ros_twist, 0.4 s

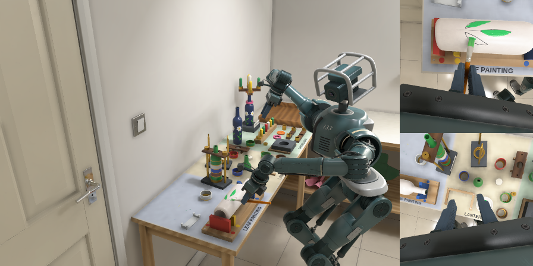R 357 -163 1084, 42 -10 -90, -19 -98 2, 40. L 554 281 879, 35 -27 -90, -70 -71 -6, 9. Base. Camera 849 1516 1708, -9 -92 -38, -99 11 -4

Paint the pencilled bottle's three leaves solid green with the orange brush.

right_twist: {linear: {x: 0.000, y: 0.000, z: 0.000}, angular: {x: 0.00, y: 0.00, z: 0.00}}
right_gripper: {position: 0.040}
left_twist: {linear: {x: -0.041, y: -0.026, z: -0.011}, angular: {x: 0.07, y: -0.06, z: 0.05}}
left_gripper: {position: 0.000}
cmd_vel: {linear: {x: 0.000, y: 0.000}, angular: {z: 0.000}}
